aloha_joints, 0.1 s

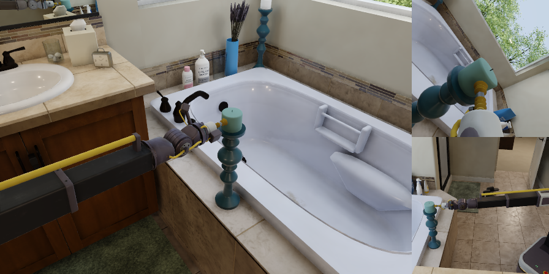R joints 37 85 198 188 2 1 110, 889 -638 387, 79 -60 -7, -17 -34 93, 40. Torso joints 528. Camera 60 -726 924, 80 14 -58, 18 -98 0
[0.649, 1.476, 0.198, 0.188, 0.035, 0.023, 1.917, 1.00, 0.528]

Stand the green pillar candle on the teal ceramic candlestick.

[0.650, 1.477, 0.196, 0.185, 0.026, 0.022, 1.926, 1.00, 0.528]
